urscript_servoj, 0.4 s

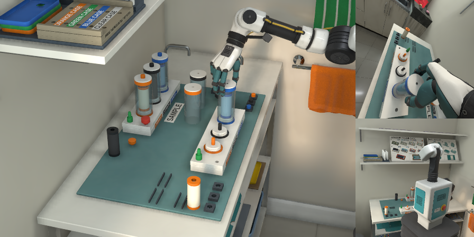R joints 28 41 77 66 -86 -52, 504 -437 987, -1 -1 -100, 68 73 -1, 61, tips 15 9 125, 24 84 126, 6 85 126, -10 41 66, -21 39 60. Torso joints 456. Base. Camera 745 1261 1889, -4 -86 -51, -100 5 -1
servoj([0.4958, 0.7135, 1.3438, 1.1604, -1.5088, -0.9159])
rq_move(93)
set_thumb([0.015, 0.009, 0.125])
set_index([0.024, 0.084, 0.126])
set_middle([0.006, 0.085, 0.126])
set_ring([-0.010, 0.041, 0.066])
set_little([-0.021, 0.039, 0.060])
set_torso([0.456])
set_base([0.000, 0.000, 0.0000])

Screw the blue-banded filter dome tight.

servoj([0.5893, 0.6860, 1.2193, 1.1872, -1.6231, -1.1296])
rq_move(94)
set_index([0.024, 0.084, 0.125])
set_base([0.000, 0.000, -0.0001])
